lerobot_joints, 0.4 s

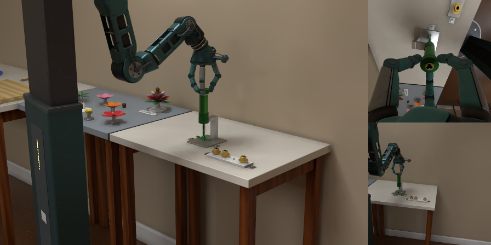R joints -6 5 119 -9 -85 -168, 451 23 206, 0 0 -100, -99 14 0, 38, tips 0 -28 152, 24 14 153, -23 13 153. Torso joints 821. Base. Camera -654 -1651 663, 50 82 -28, 85 -52 -1
{"j1.pos": -6.2, "j2.pos": 5.3, "j3.pos": 118.9, "j4.pos": -9.3, "j5.pos": -85.0, "j6.pos": -168.0, "grip.pos": 25, "thumb_x.pos": 0.0, "thumb_y.pos": -28.1, "thumb_z.pos": 152.2, "index_x.pos": 23.5, "index_y.pos": 13.6, "index_z.pos": 152.7, "middle_x.pos": -22.6, "middle_y.pos": 13.1, "middle_z.pos": 153.2, "t1.pos": 821.0, "forward.pos": 0.0, "left.pos": 0.0, "turn_left.pos": 0.0}

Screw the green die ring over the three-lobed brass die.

{"j1.pos": -11.2, "j2.pos": 7.7, "j3.pos": 115.8, "j4.pos": -27.2, "j5.pos": -92.6, "j6.pos": -143.6, "grip.pos": 13, "thumb_x.pos": 0.0, "thumb_y.pos": -11.5, "thumb_z.pos": 145.4, "index_x.pos": 1.9, "index_y.pos": 1.4, "index_z.pos": 141.5, "middle_x.pos": 0.0, "middle_y.pos": 0.2, "middle_z.pos": 140.7, "t1.pos": 821.0, "forward.pos": 0.1, "left.pos": 0.0, "turn_left.pos": 0.0}
